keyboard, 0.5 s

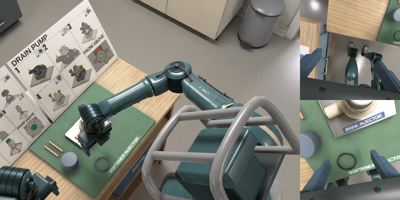R -132 1118 514, 0 100 0, 69 0 73, 81. L -239 886 222, 1 100 0, 59 0 81, 110. Base. Camera 1208, 4 84 53, 100 -5 0

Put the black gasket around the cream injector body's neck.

R> d17 f35 s36
